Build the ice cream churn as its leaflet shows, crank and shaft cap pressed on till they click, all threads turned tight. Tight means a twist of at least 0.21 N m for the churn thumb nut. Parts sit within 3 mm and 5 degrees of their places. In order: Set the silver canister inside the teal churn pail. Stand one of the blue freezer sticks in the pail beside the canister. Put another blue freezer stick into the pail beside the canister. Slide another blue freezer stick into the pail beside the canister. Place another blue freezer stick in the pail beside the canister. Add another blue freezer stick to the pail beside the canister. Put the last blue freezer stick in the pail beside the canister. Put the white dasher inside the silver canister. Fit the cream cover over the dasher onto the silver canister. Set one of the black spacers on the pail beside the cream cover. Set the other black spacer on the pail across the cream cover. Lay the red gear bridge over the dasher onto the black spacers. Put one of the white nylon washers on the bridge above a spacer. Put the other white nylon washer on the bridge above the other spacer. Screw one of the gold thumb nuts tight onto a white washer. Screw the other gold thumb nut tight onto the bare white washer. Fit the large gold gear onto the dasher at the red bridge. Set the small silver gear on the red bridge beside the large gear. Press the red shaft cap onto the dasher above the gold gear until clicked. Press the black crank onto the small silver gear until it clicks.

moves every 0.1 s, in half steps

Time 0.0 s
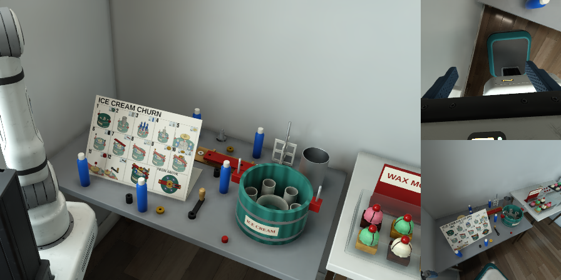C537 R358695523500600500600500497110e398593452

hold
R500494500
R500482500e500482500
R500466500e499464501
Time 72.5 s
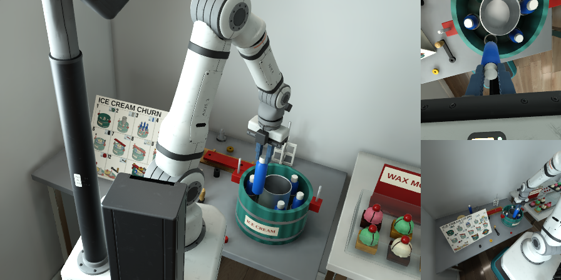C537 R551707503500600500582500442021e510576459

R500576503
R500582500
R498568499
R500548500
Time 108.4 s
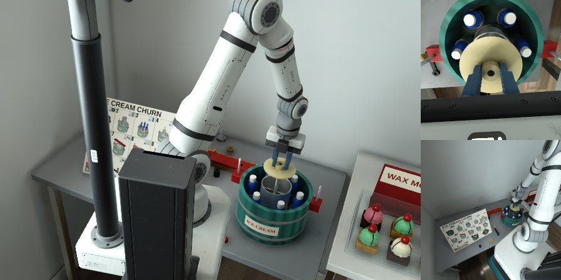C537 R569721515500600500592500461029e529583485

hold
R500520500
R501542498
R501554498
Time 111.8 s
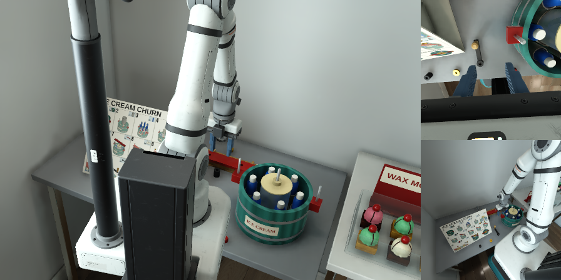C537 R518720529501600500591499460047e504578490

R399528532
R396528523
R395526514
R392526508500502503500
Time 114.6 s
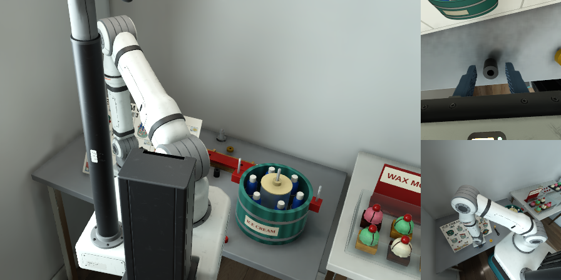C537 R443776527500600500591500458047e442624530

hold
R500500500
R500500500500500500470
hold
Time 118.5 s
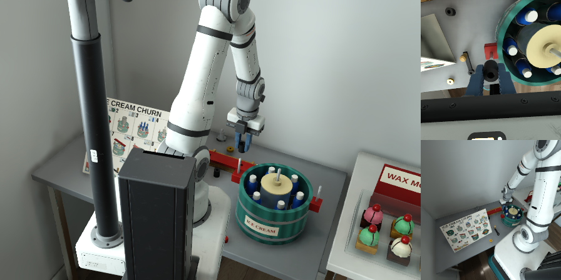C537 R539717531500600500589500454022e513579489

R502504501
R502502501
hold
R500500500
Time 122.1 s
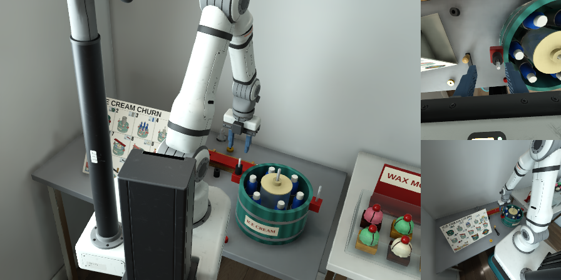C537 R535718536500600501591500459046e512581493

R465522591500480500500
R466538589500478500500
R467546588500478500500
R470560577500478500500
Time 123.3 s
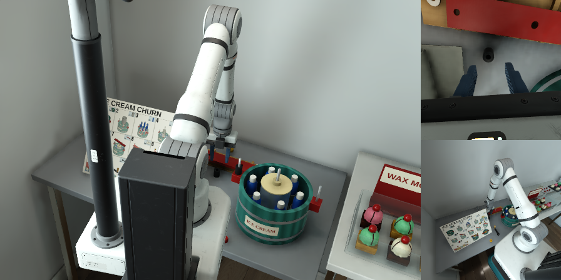C537 R523760567500600500598500482046e515615536

hold
hold
hold
hold
hold
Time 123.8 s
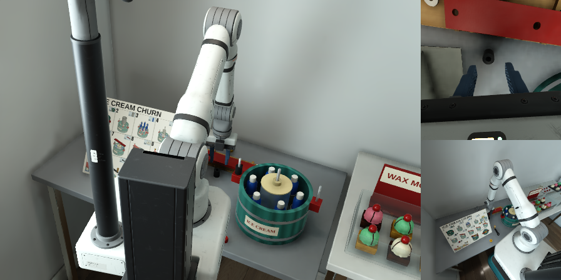C537 R523762567500600500598500482046e515616537

R500522500
R500544500
R502552501
R502546501
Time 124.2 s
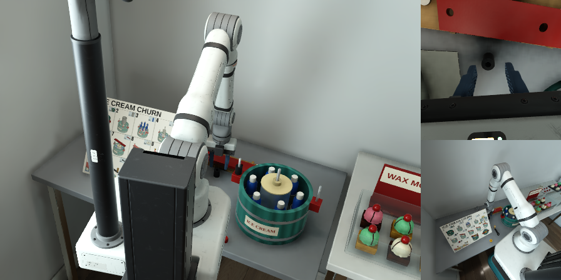C537 R523769567500600500598500482046e516622540

R500542500
R498538499
R500524500
hold
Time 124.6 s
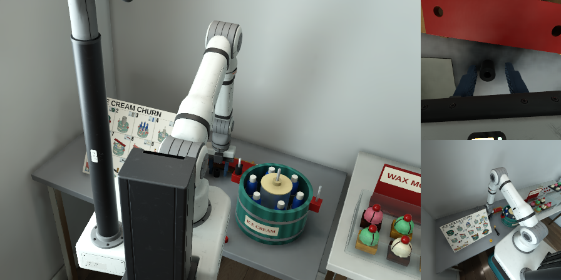C537 R523777568500600500598500482046e517628544

hold
R498498499500500500471
hold
hold
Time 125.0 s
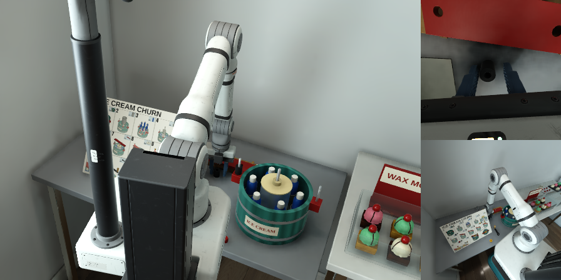C537 R523777567500600500598500482036e517628544

hold
hold
hold
hold
hold
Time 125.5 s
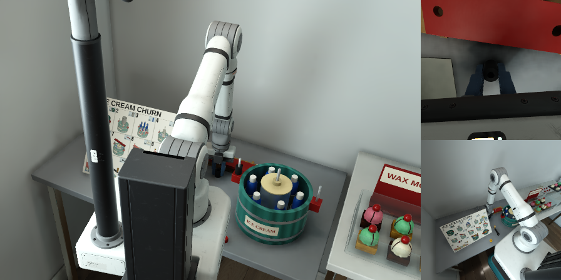C537 R523777567500600500598500482022e517628544

R500472500
R500440500
R500412500
R501398498
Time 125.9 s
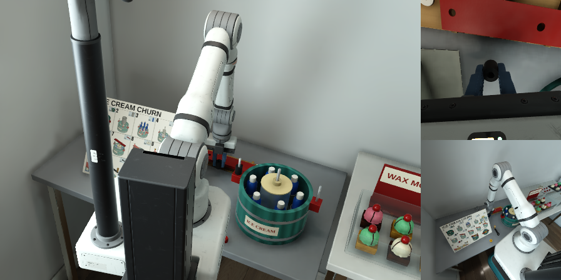C537 R523763567500600501598500482022e516619539

R508390496
R515390486
R528396476
R541406465
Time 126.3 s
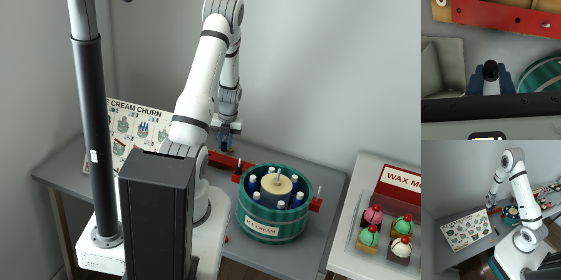C537 R528740564500600501598500482022e514601524

R554422453
R566434444500502500500
R574450437
R578464431498502499500
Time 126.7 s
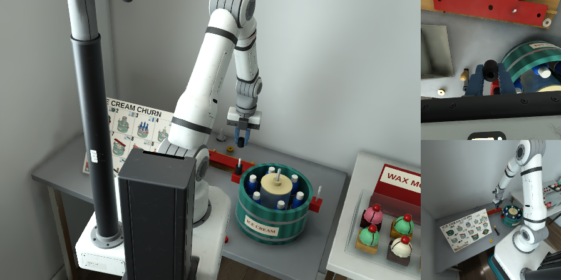C537 R542727551500600501598501481022e518590509

R581472431498502499500
R582474429
R582474429498502499500
R582476429
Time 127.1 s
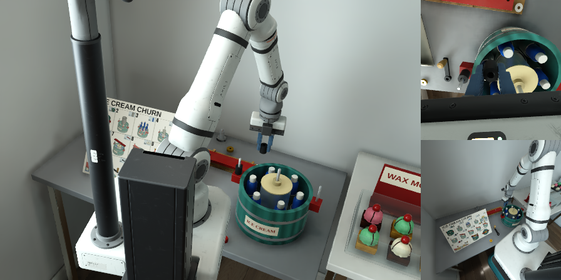C537 R560721536500600501598500480022e525586497

R582476429498502499500
R582476429
R582476429
R584476430500502500500
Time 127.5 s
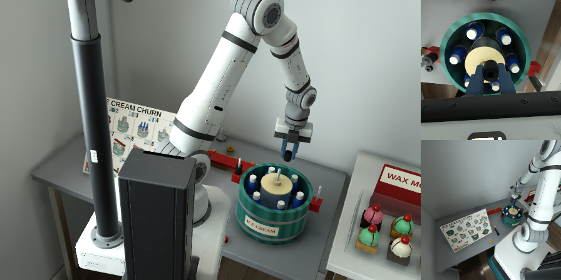C537 R577716521500600501598500479022e531585487

R584474430
R584476430498502499500
R580488432
R574502437498502499500
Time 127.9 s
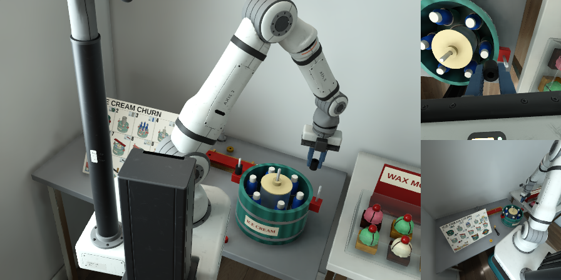C537 R595712506500600500598500478022e537585479

R548518458
R521528481
R505526496
R503516500
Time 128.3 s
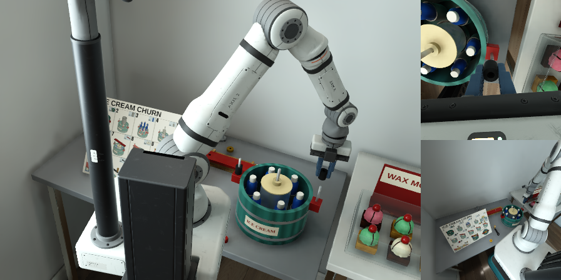C537 R600717502500600500597500477022e543588478

R501508498
R501504498
hold
hold
hold
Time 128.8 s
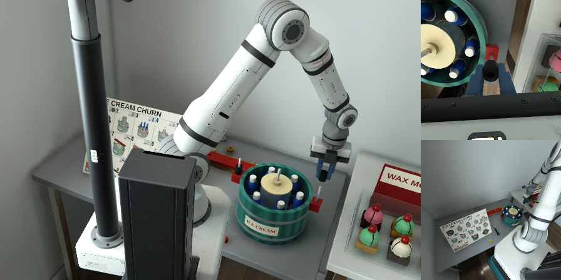C537 R600718502500600500597500477022e544589478

R498512493
R497522488
R497524488
R498518493
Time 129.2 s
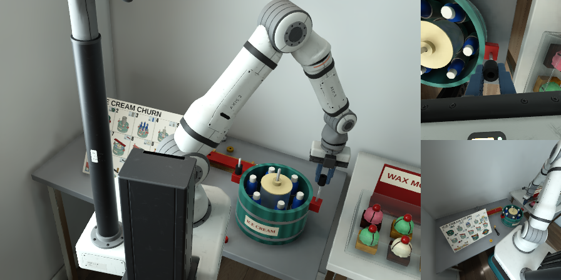C537 R600721500500600500597500477022e546590478

R498516499
R500514500
hold
hold
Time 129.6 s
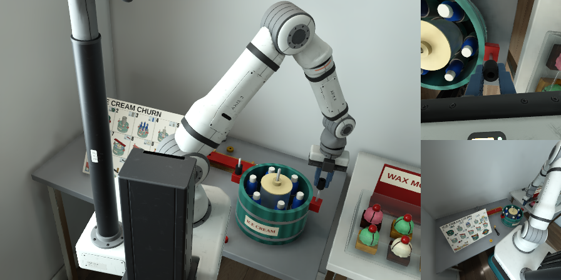C537 R599724500500600500597500477022e548591479

hold
hold
R500524500
R500546500
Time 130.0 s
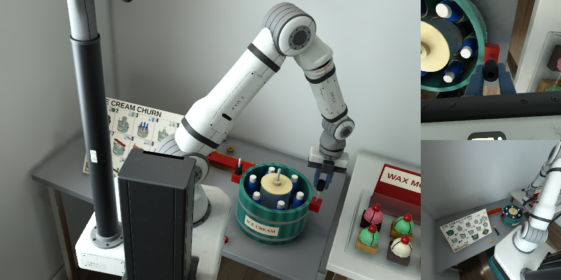C537 R599727499500600500597500477022e549592479

R500558500
R500554500
R500544500
R500530500501500498513
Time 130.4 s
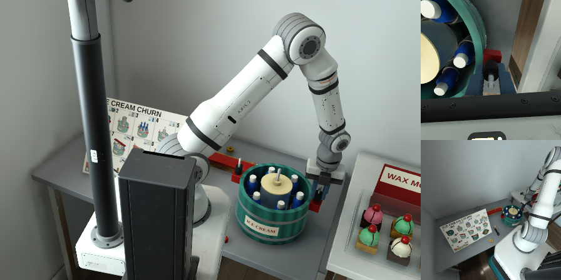C537 R599738500500600500597500477022e556599482

R500516500
R500504500500500500500
hold
hold
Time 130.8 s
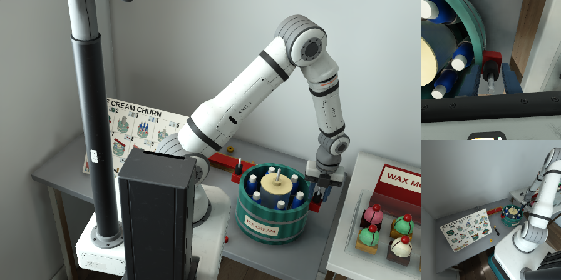C537 R600739500500600500597500477035e557600482

hold
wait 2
R500472500
R500442500
R499416502
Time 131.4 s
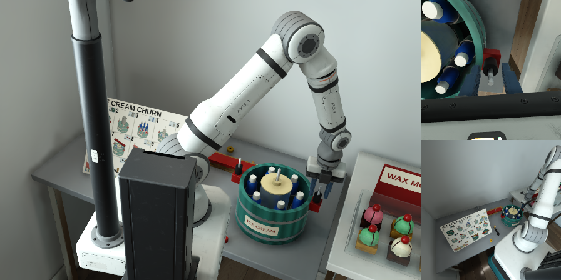C537 R600733500500600500597500477035e553596481

R498404503500500500539
R490408517500496500500
R479422532500490500500
R471454543500480500500
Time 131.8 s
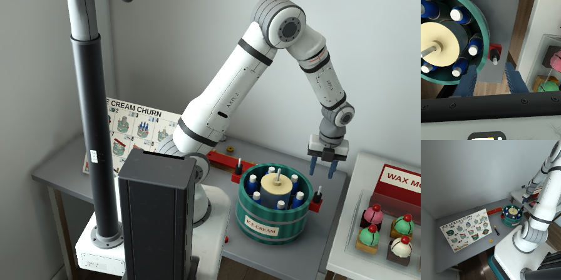C537 R597714503501600500598499481051e540587478

R465484551499470502500
R460508560499464502500
R456522567500462500500
R452528569502462501500
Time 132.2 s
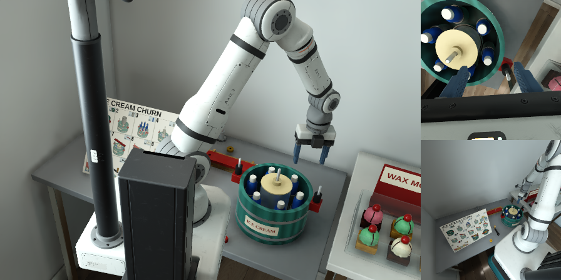C537 R589715516501600500600499505074e536586484

R450528570502464501500
R452528572500464500500
R452530572500464500500
R452530572502464501500
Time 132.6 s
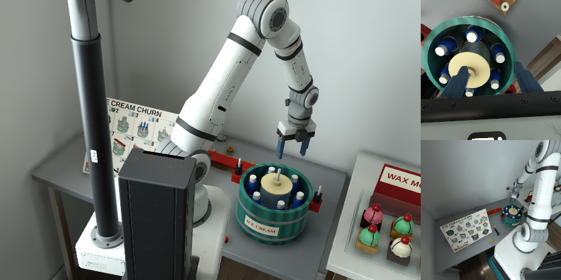C537 R578721531500600499595500532074e535589494

R450528570502462501500
R450528570502462501500
R452528572500464500500
R453528570500464500500
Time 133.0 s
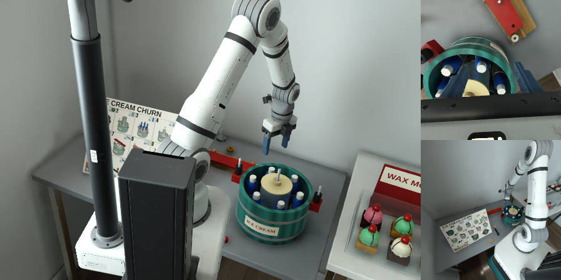C537 R567727546500600500582500557074e532594504

R452528569502464501500
R450528570502464501500
R453530570502464501500
R457534565501464498500
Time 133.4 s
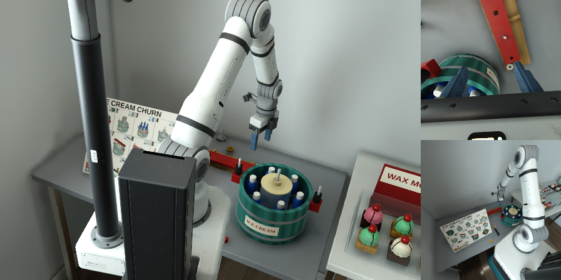C537 R557733561500600500564500577074e529599515

R460540557501464498500
R465550551502466501500
R470560545502470501500
R475574537500482500500
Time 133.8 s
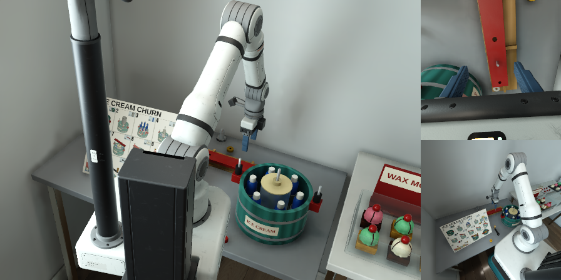C537 R549744573500600500542500591074e527608526

R480584527
R488576516
R495556506
R499528502
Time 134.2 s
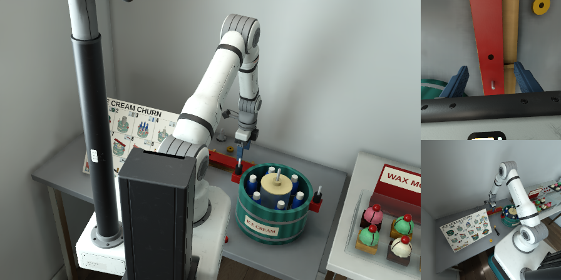C537 R546760577500600500540500592074e528620535

hold
hold
hold
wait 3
R500498497
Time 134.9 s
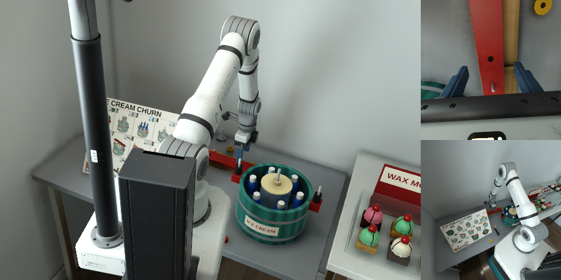C537 R546761577500600500540500592074e528621536

hold
hold
hold
R502522501
R502544501
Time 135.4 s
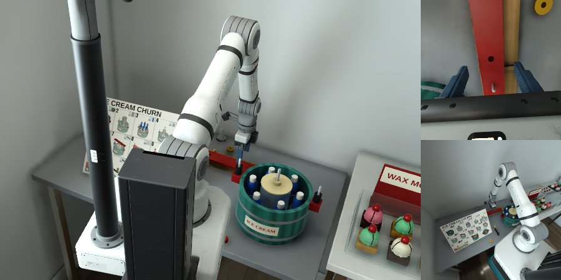C537 R546762577500600500540500592074e528622536

R500552500
R500546503
R500542500
R500538500
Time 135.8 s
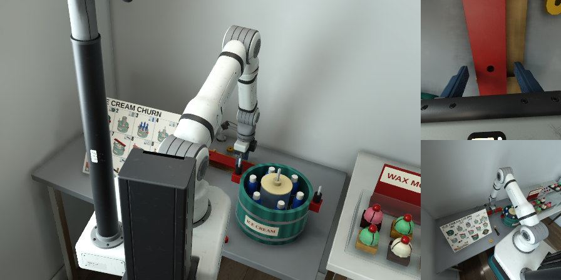C537 R546773577500600500540500592074e530631540

R500522500
hold
hold
R500498500502500501460
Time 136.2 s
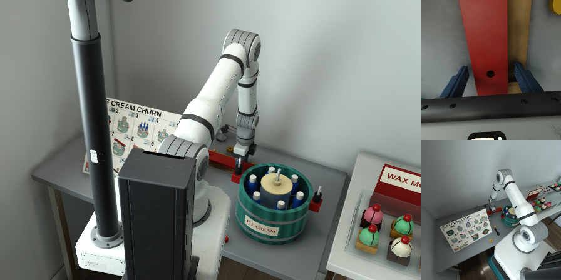C537 R546776577500600500540500592074e530633541

R500500500500500500460
R501500498500500500460
R500500500500500500460
R500498500500502500460
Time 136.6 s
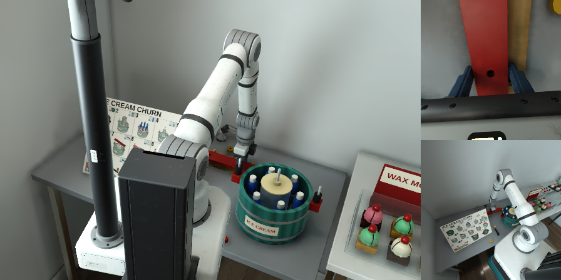C537 R546776577500600500540500592052e531633541

R500498500500500500460
R500498500500500500490
R500498500500500500490
R500498500500500500490
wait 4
R500474500
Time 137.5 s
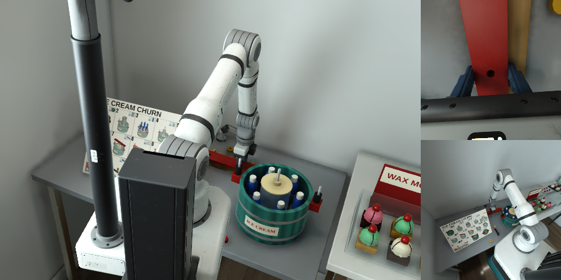C537 R546776577500600500540500592052e531633541

R500444500
R500416500
R500400497
R502392494
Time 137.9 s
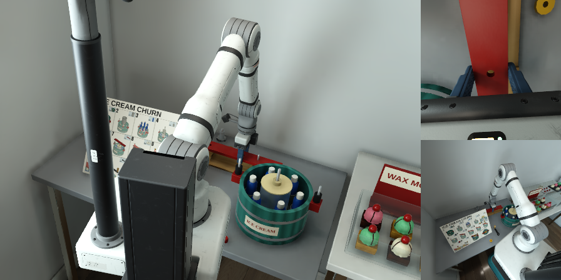C537 R546760577500600500540500592052e528621535

R504394488
R509398477
R512404464
R518412449
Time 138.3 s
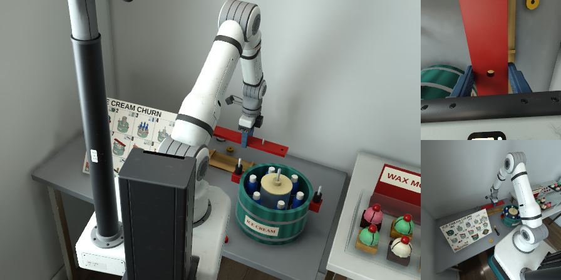C537 R548739572500600500540500592052e525605523

R523420435500502500500
R526434425
R529446417500502500500
R531456411
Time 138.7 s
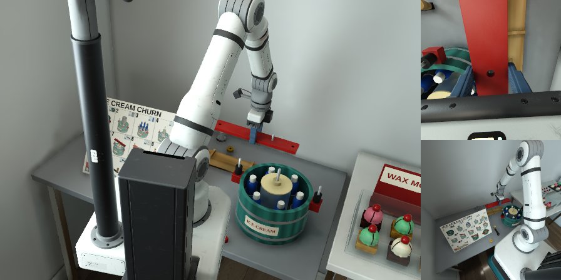C537 R554725557500600501541499591052e524592508

R533462408
R535466406498502499500
R535466406
R532466407500502500500
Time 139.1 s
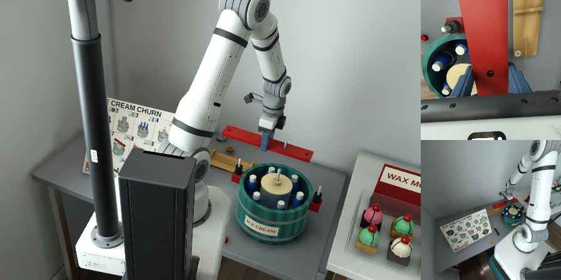C537 R561717537500600500542500591052e524585494

R532468407
R532480409
R531496418498502499500
R521514448
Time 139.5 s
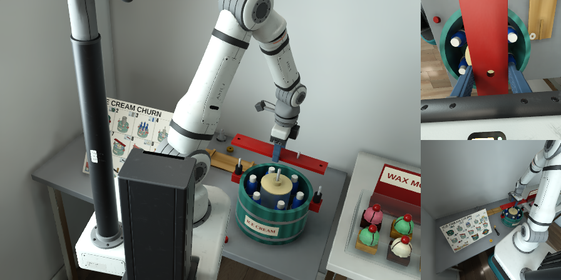C537 R567713518500600501543499590052e524581482

R509524477
R502522494
R500514497
R500506497
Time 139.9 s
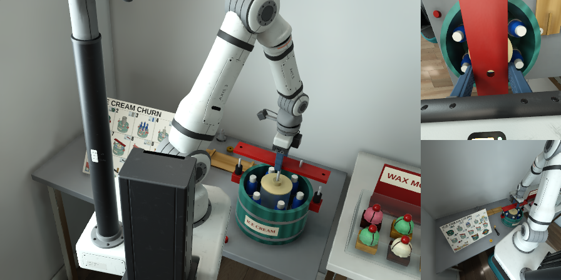C537 R569718515500600500543500590052e527582483

hold
hold
hold
hold
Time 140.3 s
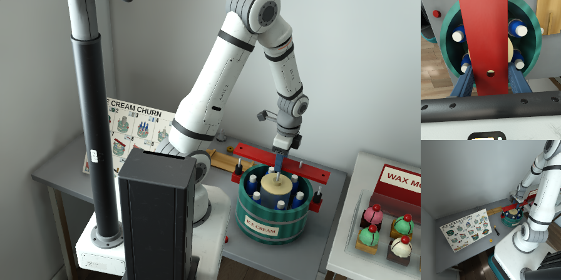C537 R569719515500600500543500590052e528582484

R501510498
R503524500
R503526500
R500518500
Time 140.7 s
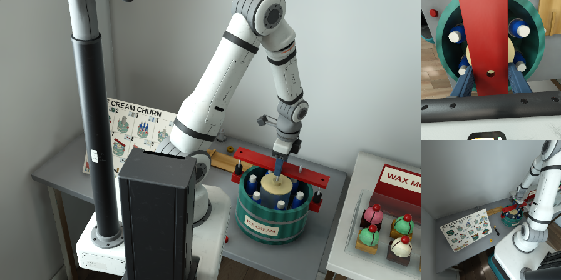C537 R569724515500600500543500590052e531584486

R498514499
R498514499
R500516500
R500514500
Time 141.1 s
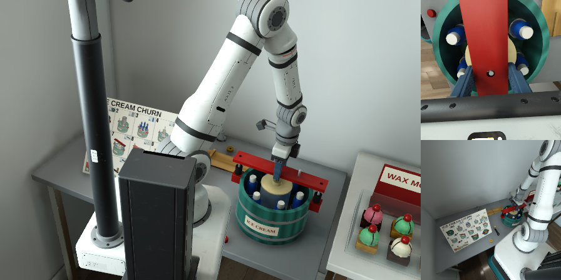C537 R569727515500600500543500590052e534586488

R500506500
hold
hold
R500516500
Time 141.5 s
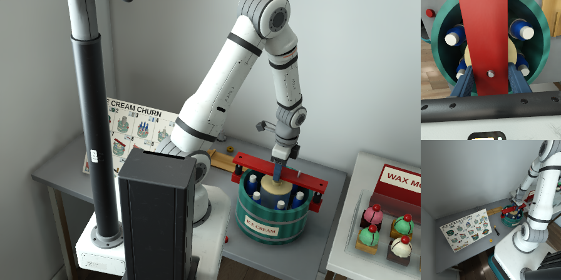C537 R569728515501600500543499590052e535587489

R500534500
R500534500
R498522499
hold
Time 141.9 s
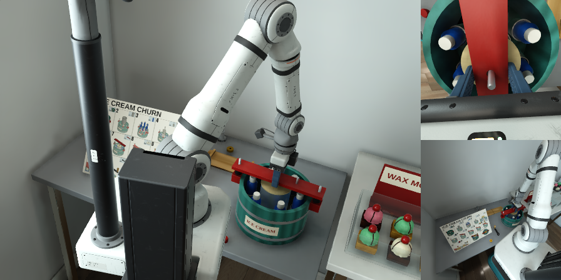C537 R569735514500600500543500590052e540591492

R500500500
hold
hold
R500502500500500500512
R500500500
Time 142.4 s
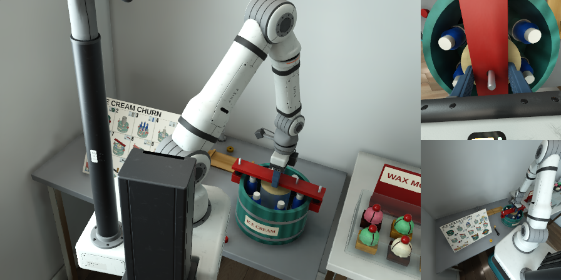C537 R569735514500600500543500590052e540591492

hold
hold
hold
hold
R500472500
